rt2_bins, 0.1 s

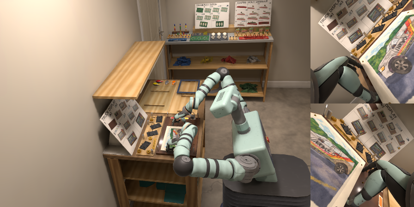R 513 -220 31, 3 -1 -100, 100 -1 3, 53, tips 14 -7 102, 16 81 106, 5 37 62. L 514 32 30, 2 -1 -100, -100 1 -2, 52, tips 15 7 103, 16 -79 106, 5 -37 62. Base. Camera 285 1158 1085, 22 -82 -53, -97 -20 -10

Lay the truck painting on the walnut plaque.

0 128 126 133 128 128 128 88 127 128 128 127 130 128 128 128 128 128 130 133 128 128 129 94 127 129 128 127 126 128 128 128 128 128 128 128
